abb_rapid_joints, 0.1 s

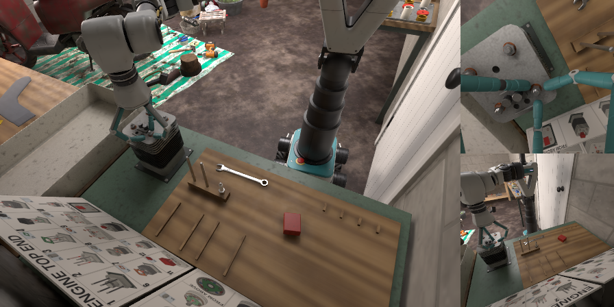R joints 67 71 -56 105 83 -101 11, 536 -467 145, 0 0 -100, 94 34 0, 25, tips 0 -17 168, 15 9 168, -19 12 169. Torso joints 319. Base. Camera 905 -74 662, -57 -25 -78, -32 94 -7
MoveAbsJ [66.9,70.7,-55.8,104.9,83.4,-100.7,11.3], vmax, fine, tool0;
g_MoveTo 25.2;
Set_thumb [0.0,-17.3,167.6];
Set_index [14.5,8.7,167.6];
Set_middle [-19.1,12.4,169.4];
Set_torso [319.0];
Set_base [0.0,0.0,0.0];

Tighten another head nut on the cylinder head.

MoveAbsJ [66.7,70.8,-55.9,104.9,83.5,-100.6,11.5], vmax, fine, tool0;
g_MoveTo 22.8;
Set_thumb [0.0,-17.3,167.5];
Set_index [14.6,8.8,167.6];
Set_middle [-16.0,9.1,169.2];
